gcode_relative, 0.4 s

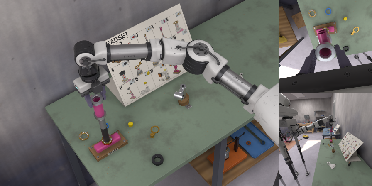R 754 395 297, 0 0 -100, 1 -100 0, 45. Base. Camera -180 723 1398, 59 -31 -75, -56 -83 -9

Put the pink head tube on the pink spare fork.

G91 G1 X0.5 Y0.6 Z-20.5 A-0.4 B-0.5 C-0.5 S35.5
